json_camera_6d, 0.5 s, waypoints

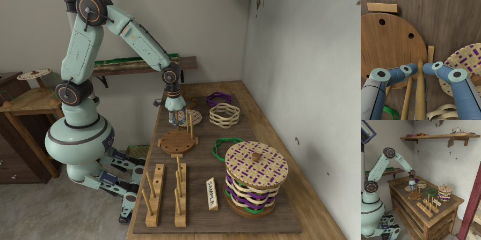R -14 12 878, 9 82 57, 48 -53 69, 13, tips 0 -15 146, 12 5 146, -13 8 146. Base. Camera 591, -9 -82 -56
{"arm": {"position": [-0.014, 0.012, 0.878], "rotation": [-0.871, -0.210, 0.445, 0.483, -0.533, 0.695], "gripper": 0.013, "thumb": [0.000, -0.015, 0.146], "index": [0.012, 0.005, 0.146], "middle": [-0.013, 0.008, 0.146]}, "base": [0.000, 0.000, 0.000]}

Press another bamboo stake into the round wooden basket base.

{"arm": {"position": [-0.015, 0.005, 0.873], "rotation": [-0.871, -0.211, 0.444, 0.483, -0.533, 0.694], "gripper": 0.018, "thumb": [0.000, -0.017, 0.147], "index": [0.015, 0.008, 0.146], "middle": [-0.015, 0.009, 0.147]}, "base": [0.000, 0.000, 0.000]}
